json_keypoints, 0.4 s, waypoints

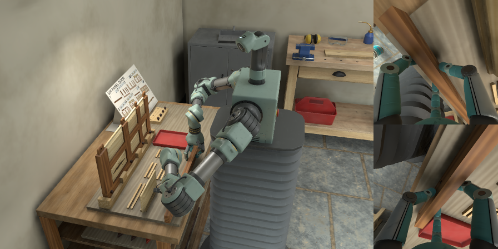R 316 -97 869, 0 0 -100, 100 0 0, 52, tips 0 -8 146, 38 27 147, -39 27 147. L 328 243 868, 0 0 -100, 100 0 0, 54, tips 0 16 144, 38 -23 147, -38 -23 147. Base. Camera -71 1362 2012, 24 -81 -53, -96 -27 -3
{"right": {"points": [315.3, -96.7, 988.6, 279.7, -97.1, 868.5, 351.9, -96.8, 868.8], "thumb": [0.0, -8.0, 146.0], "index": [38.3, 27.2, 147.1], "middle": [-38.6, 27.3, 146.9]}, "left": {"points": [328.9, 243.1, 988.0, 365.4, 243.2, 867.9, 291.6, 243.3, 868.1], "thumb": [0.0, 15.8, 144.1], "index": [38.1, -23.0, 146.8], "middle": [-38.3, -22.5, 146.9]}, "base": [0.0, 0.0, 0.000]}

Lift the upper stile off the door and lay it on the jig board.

{"right": {"points": [315.4, -96.6, 988.6, 287.0, -97.1, 868.5, 344.5, -96.7, 868.7], "thumb": [0.0, 1.6, 141.1], "index": [37.4, 19.9, 146.5], "middle": [-38.1, 21.5, 146.5]}, "left": {"points": [329.7, 243.1, 988.0, 370.7, 243.3, 867.9, 288.7, 243.4, 868.0], "thumb": [0.0, 32.2, 145.0], "index": [37.8, -21.3, 146.6], "middle": [-37.8, -20.3, 146.7]}, "base": [0.1, 0.1, -0.001]}
